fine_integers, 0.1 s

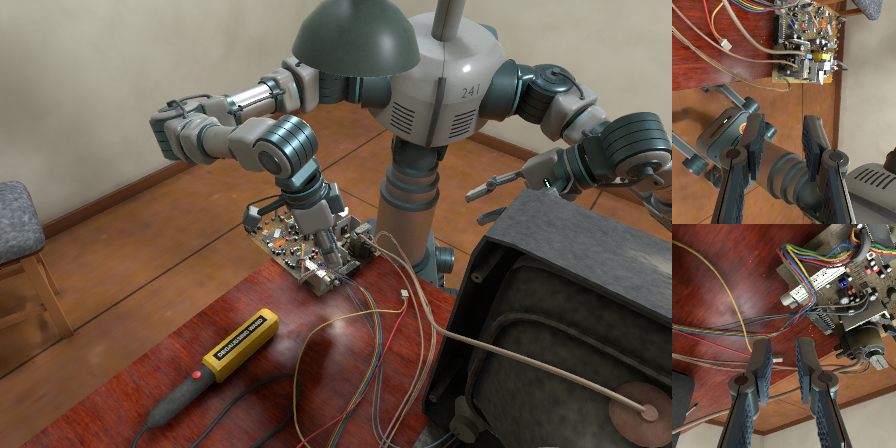R 500 -172 107, -8 31 -95, -97 -23 1, 19. L 454 59 201, -21 -68 -70, -45 -57 69, 30. Base. Camera 1046 -134 636, -76 -5 -65, -10 99 5
49968,-17220,10657,-22890,18102,3909,1924,45356,5889,20142,22549,-6528,-160,2957,0,0,0

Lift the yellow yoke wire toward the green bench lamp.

51600,-12749,9693,-23092,18406,3235,1923,45330,5928,20132,22544,-6524,-160,2957,16,-2,2
